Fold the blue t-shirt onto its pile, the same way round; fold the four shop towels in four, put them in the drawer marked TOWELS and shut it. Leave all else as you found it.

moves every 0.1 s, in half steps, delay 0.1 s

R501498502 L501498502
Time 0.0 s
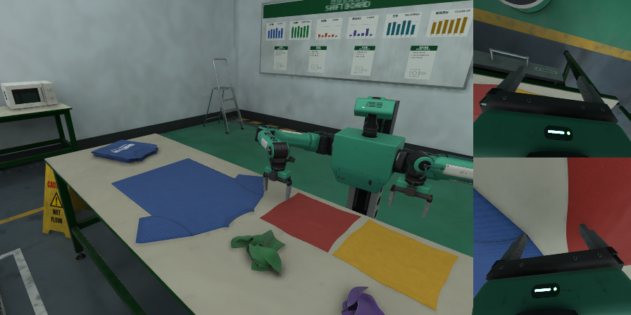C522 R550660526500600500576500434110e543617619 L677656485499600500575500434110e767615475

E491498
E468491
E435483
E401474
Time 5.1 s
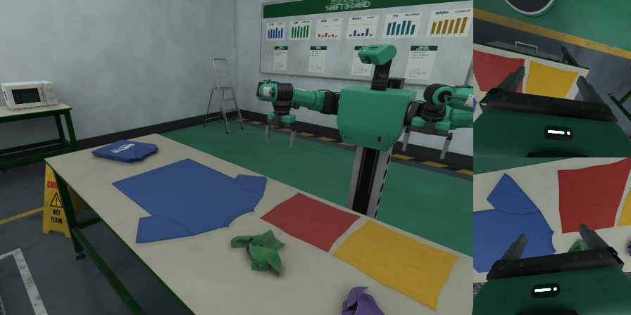C522 R550597526500600500576500434110e543555619 L677594485499600500575501434110e768553475

hold
E505502
E526512
E558527
E591542
E610551
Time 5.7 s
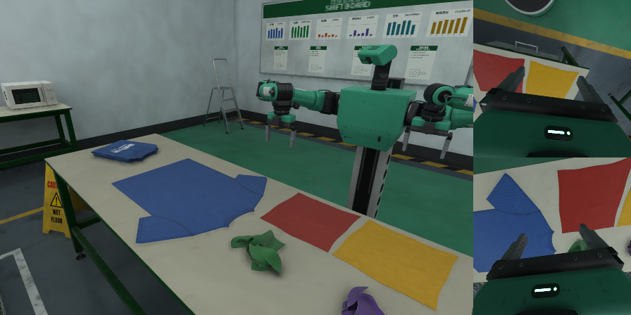C522 R550597526500600500576500434110e543555619 L677594485499600500575501434110e768553475

E611551
E592542
E559527
hold
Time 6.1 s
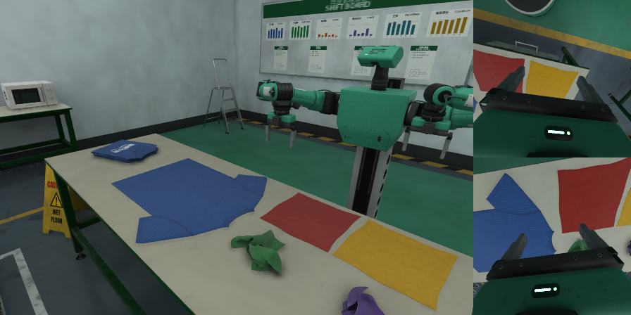C522 R550597526500600500576500434110e543555619 L677594485499600500575501434110e768553475

hold
L500498503
hold
hold
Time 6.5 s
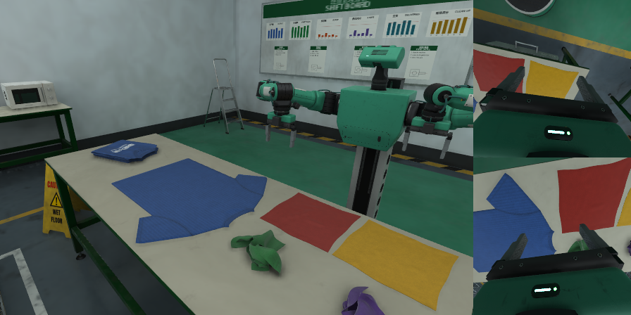C522 R550597526500600500576500434110e543555619 L677594485499600500575500434110e768553475

L500498503
hold
B501497500
B503491500
B506483499
B508476499
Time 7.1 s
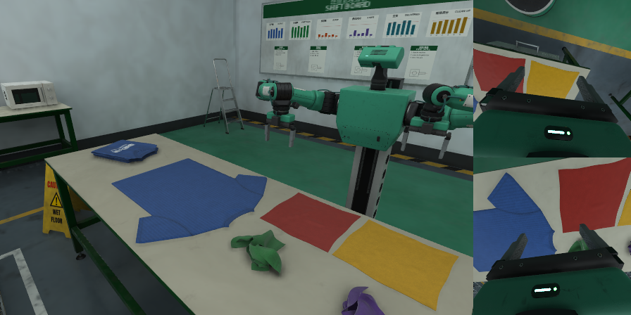C522 R547597527499600500576500434110e540555620 L674594486499600500575501434110e764553476

B510470498
B512464498
B514458498
B516453498
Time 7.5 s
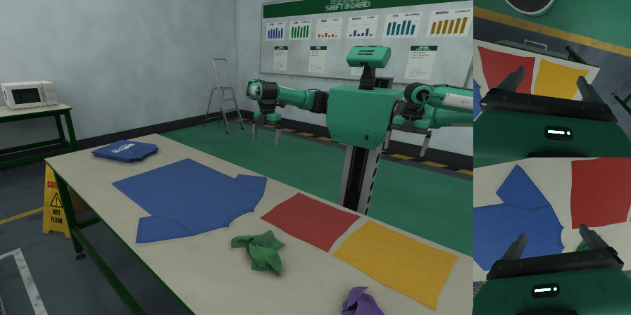C522 R531597534500600500575500434110e525555627 L658594493499600500575501434110e748553482

B518448497
B519443497
B520440497
B521437497
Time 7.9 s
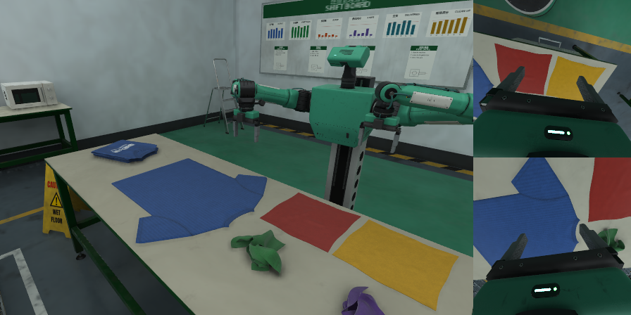C522 R507597545500600500575500433110e502555638 L634594503499600500574501433110e724553491

B522434497
B523431497
B523430496
B523429496
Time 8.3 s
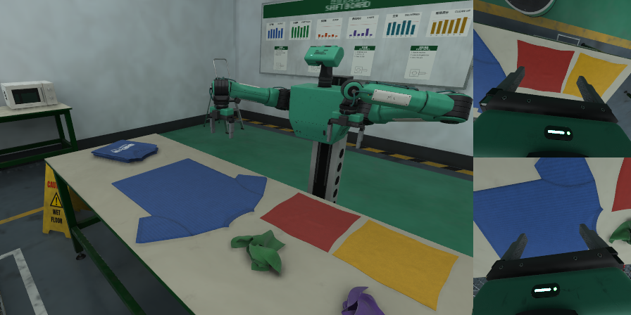C522 R478597559500600500574500433110e474555652 L604594515499600500574501432110e695553503

B523431497
B523431497
B522433496
B522435497
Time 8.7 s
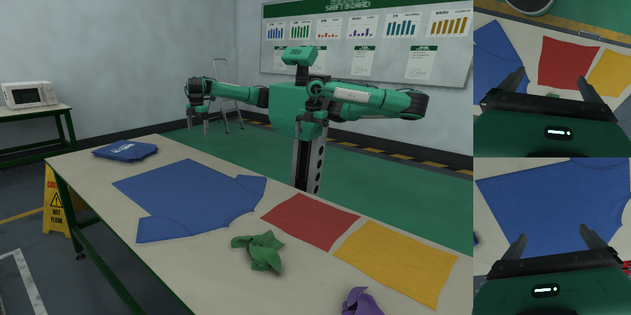C522 R446597575500600500573500432110e446555667 L571594530500600500573500432110e665553515

B521438497
B519442497
B518446497
B517450498
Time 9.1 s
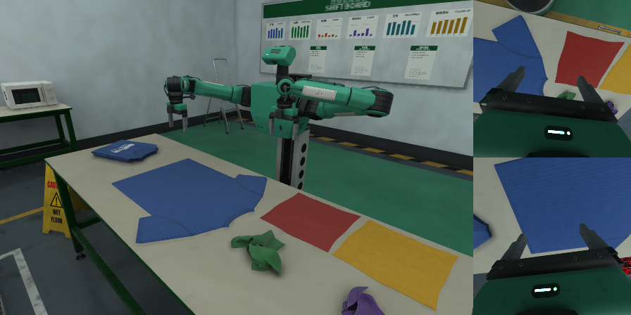C522 R421597588500600499573500431110e422555679 L547594541500600500572500431110e640553525

B515456498
B513461498
B511467498
B509474499
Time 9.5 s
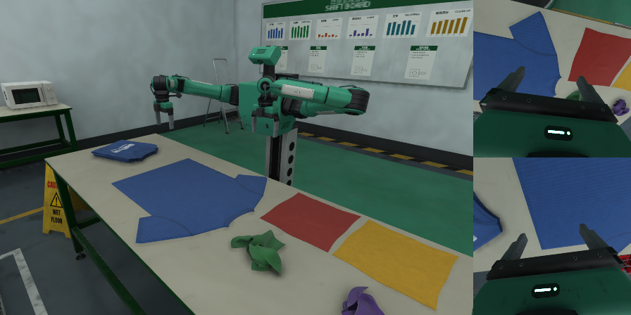C522 R407597595500600500572500431110e406555688 L532594548500600500572500431110e622553533

B506481499
B504487499
hold
hold
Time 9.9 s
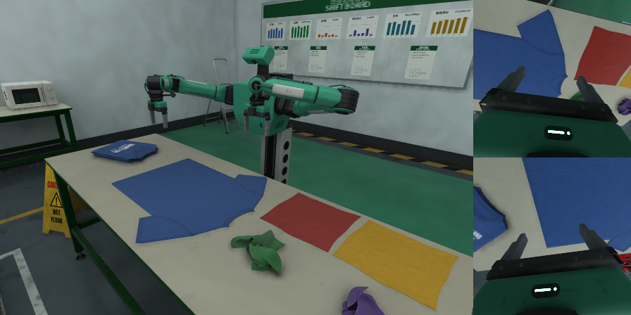C522 R401597598500600499572500431110e400554691 L526594551500600500572500431110e616553535

hold
hold
hold
hold
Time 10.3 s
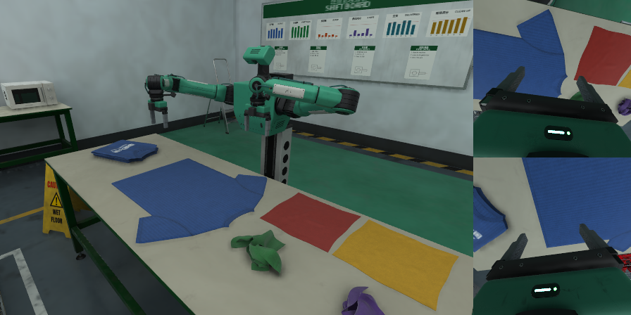C522 R402597598500600500572500431110e400555691 L526594550499600500572501431110e616553535

hold
hold
hold
hold
hold
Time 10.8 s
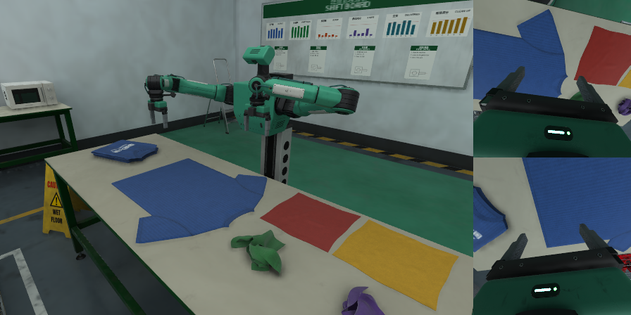C522 R402597598500600500572500431110e400555691 L526594550499600500572501431110e616553535

R510506520500500500496 L505508514500500500496
R520516539500500500489 L512520527500500500489
R531530557 L519534540
R539538571500500500492 L522542547500500500492
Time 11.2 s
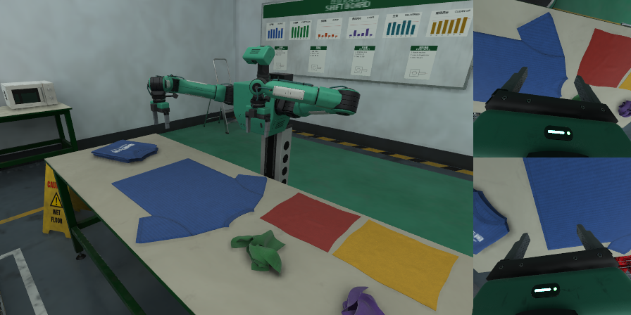C522 R405601604499600500572500431099e398557697 L528598555499600500572501431099e618555535

R541544575e488520564 L522550547
R539548571500500500493e490520561 L520554546500500500493
R537552567e493524555 L520556543
R535556563501500498492e495526549 L518558542500500500492
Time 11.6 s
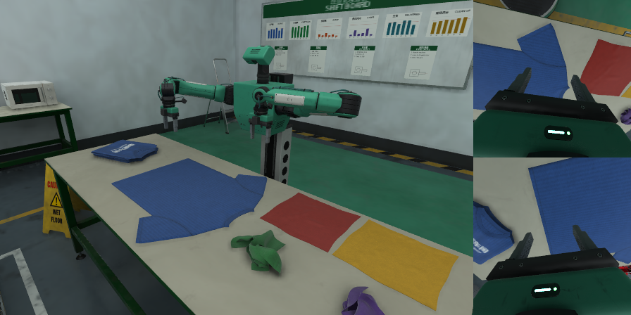C522 R414613621499600499572500431076e396561711 L533612566500600500572500431076e620558535

R533556559e496526548 L518560539
R531558557501500498493e497528546 L517562536500500500493
R529560553e498530542 L515562532
R527562549500500500492e500526536 L512564530500500500492
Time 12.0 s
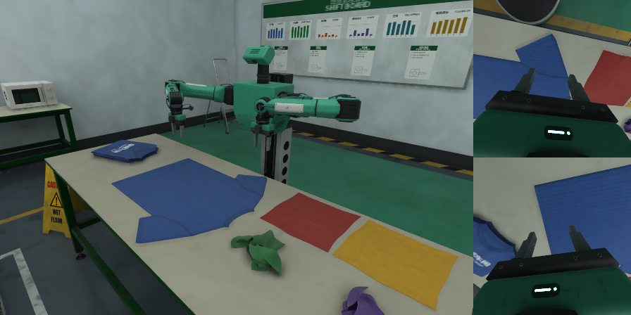C522 R420624631500600500572500431069e396567721 L536624572500600500572500431069e620563534

R527562544 L510566526
R523558538 L508554519
R514536524501500498500 L503526510
hold
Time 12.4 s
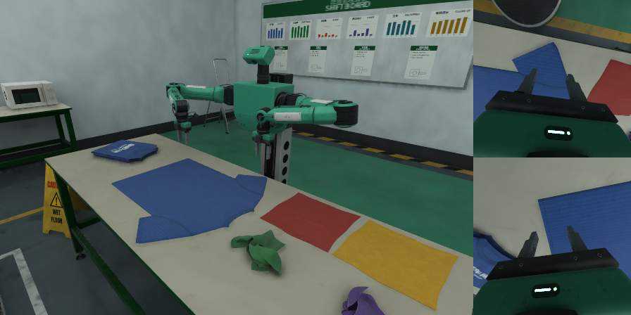C522 R424636639500600500572500431061e396572727 L537634576500600500572500431061e618567533

R502500504 L502498501
R502498501
R502498501
hold
hold
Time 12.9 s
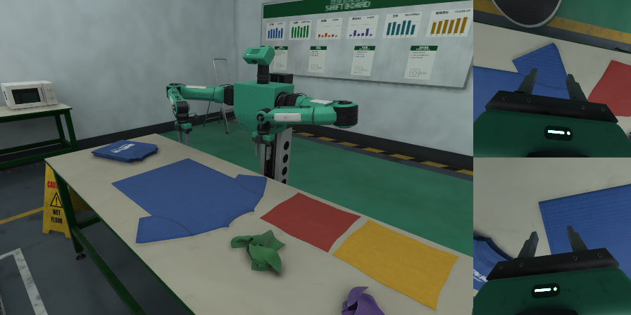C522 R424636639500600500572500431061e396572727 L537634576500600500572500431061e618567533

R500496503 L502496501
hold
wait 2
R505512506500500500497 L501514506501500498497
R509528512500500500492 L499532507502500497500e483506492
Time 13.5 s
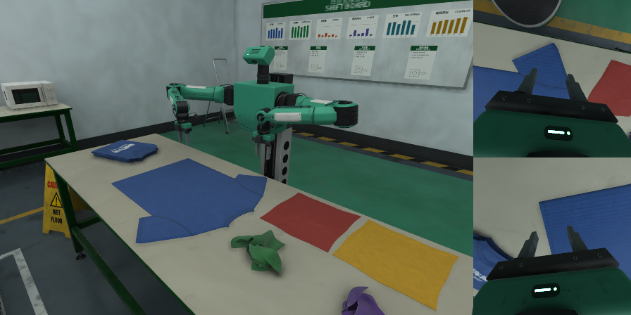C522 R424636639500600500572500431061e396572727 L537634576500600500572500431061e618567533

R512544517 L500552510502500497493e473512492
R514556518499502502496 L501564511504500495491
R514564521 L505570514505500496500
R514564521500500500497 L506568512504500498497
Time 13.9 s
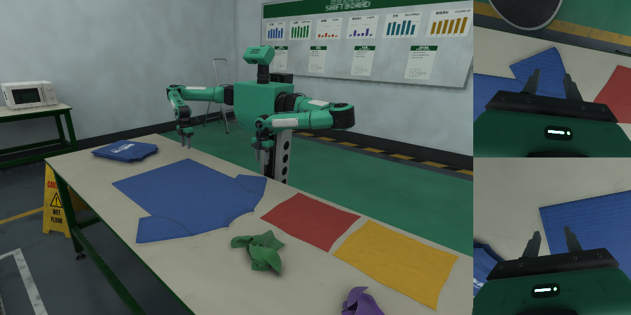C522 R427649643500600500571500430049e396577729 L537648578503600503572500431049e613572531

R515560519 L507562513
R512554517e500520503 L507554513
R507542513e500510500 L505542509
R507530511e500510500 L505530506
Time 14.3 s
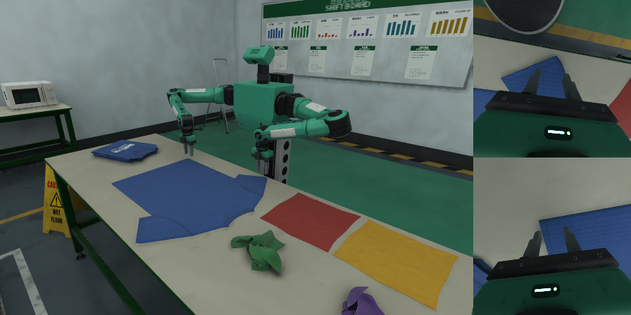C522 R429660646500600500572500430046e396581730 L539659580504600504572500430046e610578530

R506514505 L505514504
R503504502500500500497 L503504502500500500497
R502498501500500500497 L502498501500500500497
hold
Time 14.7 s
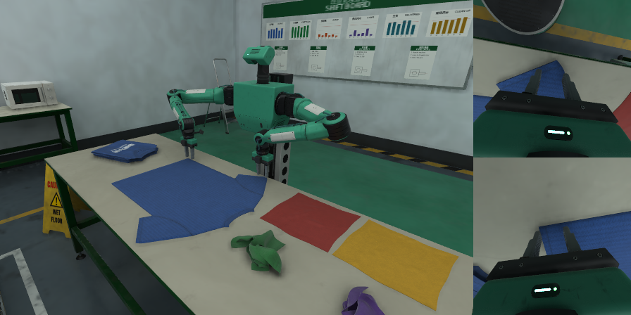C522 R430663647500600500572500430043e396582730 L539662581504600504572500430043e610579530

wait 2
R500500500 L500502503
R501504498 L499504502
R504510498 L499508502
R505512496 L497512500
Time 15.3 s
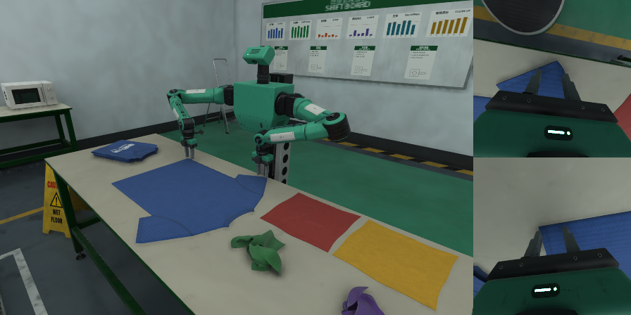C522 R430663646500600500572500430043e396583729 L539663581504600504572500430043e609579530

R505510496 L499512502
R504508498 L499510502
R504508498 L499508502
hold
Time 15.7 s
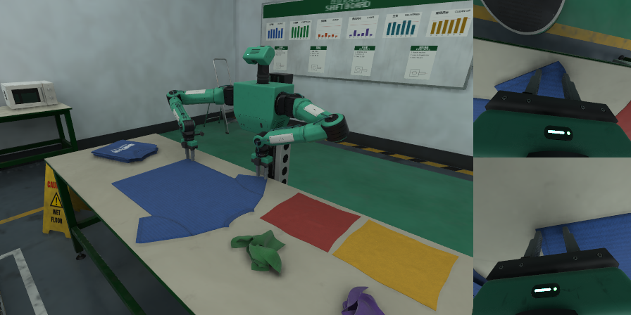C522 R431666645500600500572500430043e396584727 L538666581504600504572500430043e608581530

R501502498 L502500501e496496499
L502500501e496496499
Le496496499
hold
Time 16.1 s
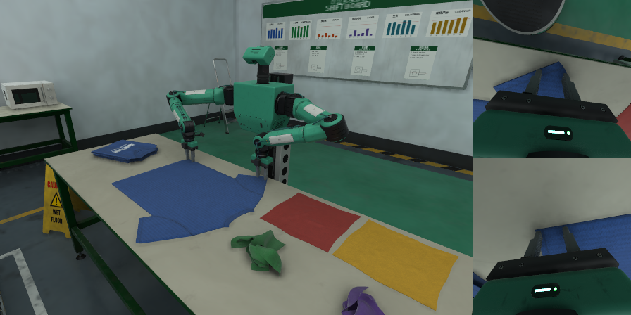C522 R431666645500600500572500430043e396584727 L538666581504600504572500430043e607580530

hold
R502504501 L502502501
R502506501 L502506501
hold
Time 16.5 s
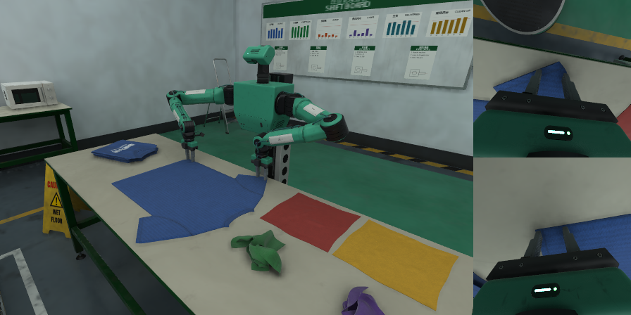C522 R431667645500600500572500430043e396584727 L538667581504600504572500430043e607580530

hold
hold
R500508503 L502504501
R500512503 L500506500
hold
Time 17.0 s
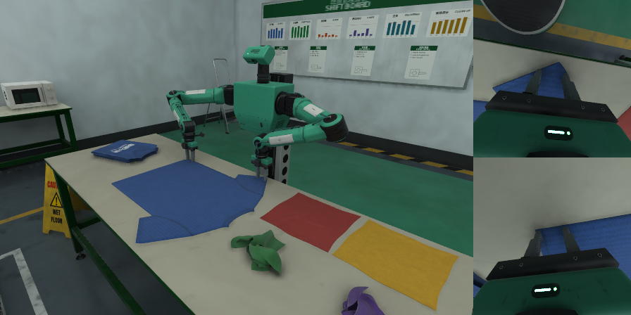C522 R431667645500600500572500430043e396584727 L538667581504600504572500430043e607580530

hold
R502508501500500500493 L502504501500500500493
R502504501500500500490 L502504501500500500490
R502504501501500498490 L502504501498500499494
